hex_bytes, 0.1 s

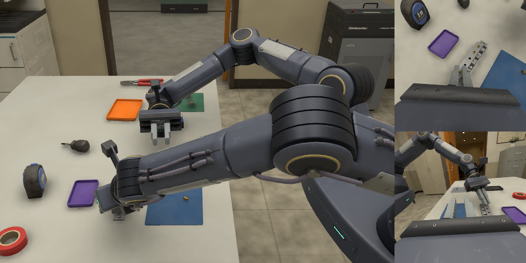R -89 475 733, 11 -1 -99, -99 1 -11, 19. L -183 551 601, -36 73 59, 85 -1 53, 7. Camera 585, 0 53 85, 100 0 0

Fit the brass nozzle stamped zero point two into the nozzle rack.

800800800800800800D3A7F67FC803800800800CDA
